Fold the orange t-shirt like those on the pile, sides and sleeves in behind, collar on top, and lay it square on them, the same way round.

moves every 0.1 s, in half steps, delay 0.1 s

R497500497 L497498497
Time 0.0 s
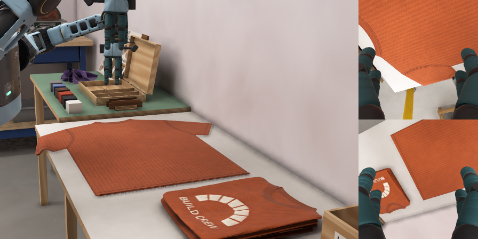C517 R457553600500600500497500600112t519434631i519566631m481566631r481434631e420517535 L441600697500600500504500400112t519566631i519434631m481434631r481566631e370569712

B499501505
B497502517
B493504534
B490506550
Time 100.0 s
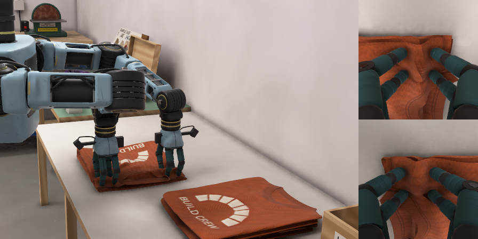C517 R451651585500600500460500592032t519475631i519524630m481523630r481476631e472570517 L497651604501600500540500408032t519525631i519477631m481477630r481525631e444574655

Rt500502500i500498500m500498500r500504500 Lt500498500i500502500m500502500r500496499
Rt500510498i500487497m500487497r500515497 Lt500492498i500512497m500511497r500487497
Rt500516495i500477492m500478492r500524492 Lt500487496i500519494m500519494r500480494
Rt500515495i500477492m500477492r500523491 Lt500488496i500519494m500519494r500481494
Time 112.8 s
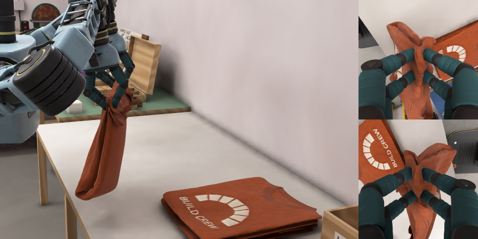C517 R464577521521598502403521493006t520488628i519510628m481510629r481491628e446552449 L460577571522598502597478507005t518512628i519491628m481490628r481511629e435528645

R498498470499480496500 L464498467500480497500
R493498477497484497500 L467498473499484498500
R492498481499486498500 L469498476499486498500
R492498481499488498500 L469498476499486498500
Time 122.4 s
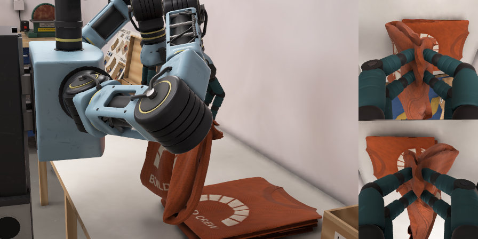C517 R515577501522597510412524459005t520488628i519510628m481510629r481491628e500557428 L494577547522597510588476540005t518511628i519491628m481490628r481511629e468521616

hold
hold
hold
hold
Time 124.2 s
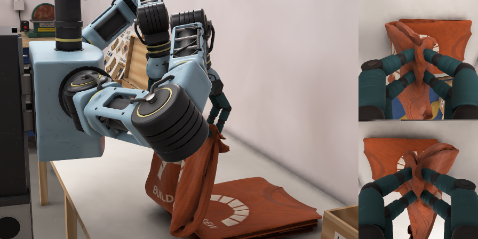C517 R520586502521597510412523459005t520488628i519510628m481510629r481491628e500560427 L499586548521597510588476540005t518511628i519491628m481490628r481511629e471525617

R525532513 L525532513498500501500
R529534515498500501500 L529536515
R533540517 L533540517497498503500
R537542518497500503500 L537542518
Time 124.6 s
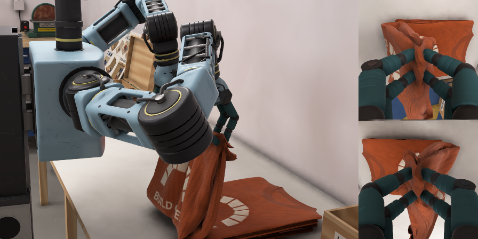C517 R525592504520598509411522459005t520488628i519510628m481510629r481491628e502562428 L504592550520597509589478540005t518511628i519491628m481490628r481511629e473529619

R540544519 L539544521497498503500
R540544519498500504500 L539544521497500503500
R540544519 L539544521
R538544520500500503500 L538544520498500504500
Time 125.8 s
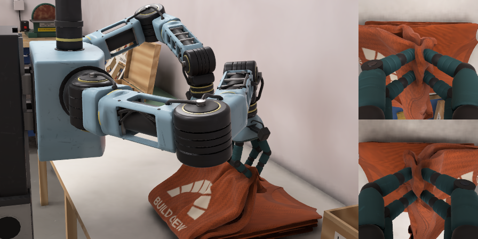C517 R545614513514599506410515459005t520488628i519510628m481510629r481491628e513567439 L524614559514599506590485541005t518511628i519491628m481490628r481511629e481543621

R533538517498498504500 L533538517497500505500
R533538517497498505500 L533538517
R533538517 L533538517497500505500
R533538517497500505500 L533538517
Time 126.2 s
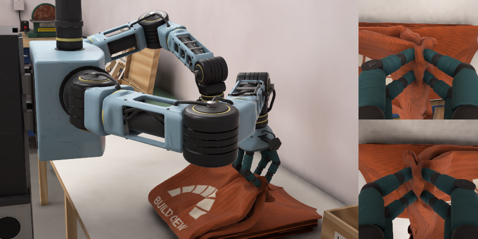C517 R551621516510599505410511458005t520488628i519510628m481510629r481491628e517569443 L530621562511599505590488541005t518511628i519491628m481490628r481511629e483548621

R533536517 L533538517497498505500
R533536517498500504500 L533538517t500482491
R533536517498500504500 L533538517495500504500
R533536517498500504500 L533536517497500503500
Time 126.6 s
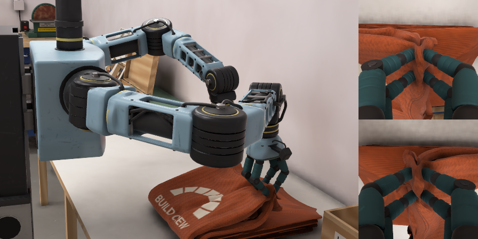C517 R556627518507600504409508458005t520488628i519510628m481510629r481491628e520571448 L536627564507600504590492542004t518511628i519491628m481490629r481511629e485553620

R533536517497500505500 L530536516497500505500
R530534514 L530534516
R527530513495500504500 L529530515497500505500
R525528513497500503500 L527528513
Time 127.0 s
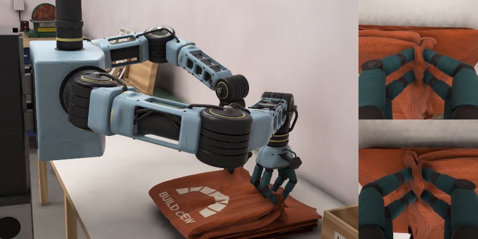C517 R562633521504600502409505459005t520488628i519510628m481510629r481492628e522574454 L541633567504600502591495541004t518511628i519490628m481490629r481511629e487558618

R525526513498500504500 L525526513497500505500i500529482
R526526512498500504500 L525526513m500529481
R526524512498500504500 L523524512498498504500
R518518508 L518518508
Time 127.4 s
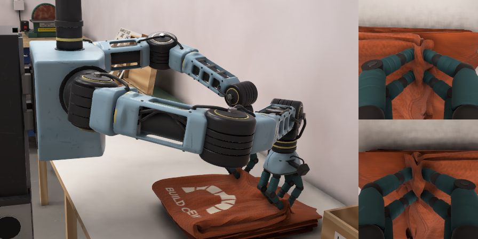C517 R566637523501600501409501459005t520488628i519510628m481510629r481492628e524576459 L545637568501600500591499541005t518511628i519490629m481490629r481511629e488562615

R508512506498498501500
L503506503
hold
L500504503500500500500
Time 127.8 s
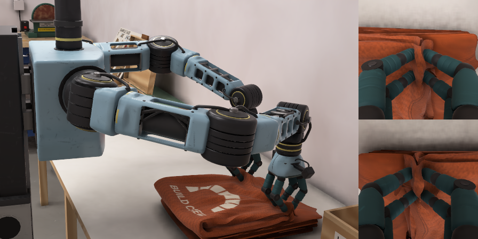C517 R568639524500600500409500458006t519488628i519510628m481510629r481491628e525576461 L547639569500600500591500542005t518511628i519490628m481490629r481511629e488564614

R500504500
hold
hold
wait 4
R497494500504500489500 L496494501504500489500
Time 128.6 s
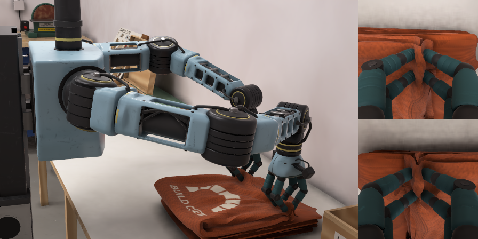C517 R568639524500600500409500458006t519488628i519510628m481510629r481491628e525576461 L547639569500600500591500542005t518511628i519490628m481490629r481511629e488564614

R494486500510500478500 L493486501510500478500
R492478499514500470500e480484446 L489478499514498470500
R489474499514500467500e478488447 L487474500514498467500
R490476501515500469500e479492454 L490476501512498468500
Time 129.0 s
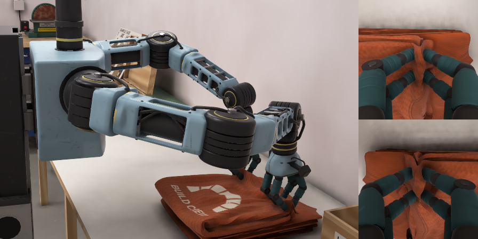C517 R568636524514599506410515459005t519488628i519510628m481510629r481491628e522574454 L547636569513599506590485542004t518511628i519491628m481490629r481511629e487558617

R493480504515498471500e482494463 L494480502512500471500t501481491
R495484504513498473500e481500466 L495484504512500474500
R498486504512498474500e484500472 L497486503512500474500
R498488504510500475500 L498488504512500474500m500529482e495468491
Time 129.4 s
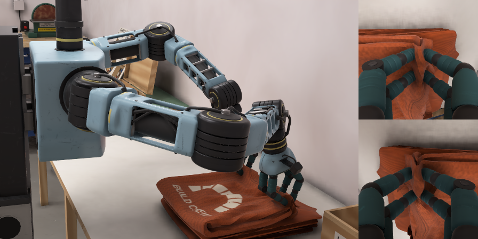C517 R568633524529595513414532460005t519488629i519509628m481510629r481491628e519574448 L546634570529595513586469540004t518512629i519491628m481491628r481511629e485553618

R498488504510500475500t499520490m500471481 L498488504512500474500t500480490r500469480e497472490
R498486504512500474500 L498488504512500474500
R498488504512500477500 L498488504510498475500r500468480
R498490504508498482500 L498492504508498482500
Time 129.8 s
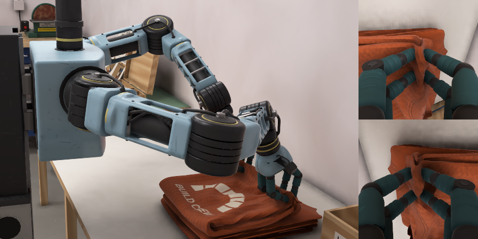C517 R568631525542589519419546463005t519488629i519509628m481509629r481491628e517574444 L547632570542589519580454537004t518512629i519491628m481491628r481512630e485549616

Rm500471481 L498494501i500529482
L498498501502500496500
hold
Lt501479489m500529482
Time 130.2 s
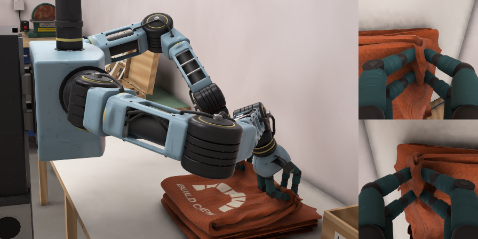C517 R568631525545587521422550463005t519488629i519509628m481509629r481491628e516574443 L547631570545587521578450537004t518512629i519492628m481491628r481512630e485548616

hold
hold
Lr500467479
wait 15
R497506500500500497500 L497504500500500497500
R497512500502500496500 L497512500502500496500
R497518500503502495500 L497518500503500495500
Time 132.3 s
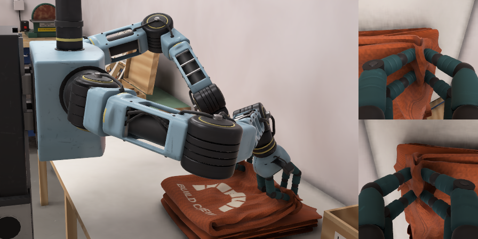C517 R568631525546586521422550463005t519488629i519509628m481509629r481491628e516574443 L547631570546586521578449537004t518512629i519492628m481492628r481512630e485548616

R496518498503500495500r500529481 L497520500
R492518497500500497500 L493518498500500497500
R488516495498500501500 L489514496498500501500
R484514493498500504500 L485514495495500504500
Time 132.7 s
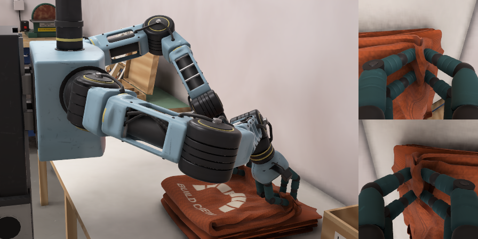C517 R568635524547585522423552464005t519488629i519509628m481509629r481491629e515576442 L547635570547585522577448536004t518512629i519492628m481492628r481512630e486549615

R482512492497500505500 L484512493497500505500
R482512492495500507500 L481514493495500507500
R484512493495500510500 L482512492497500508500
R488510495492500515500 L485510495493500514500
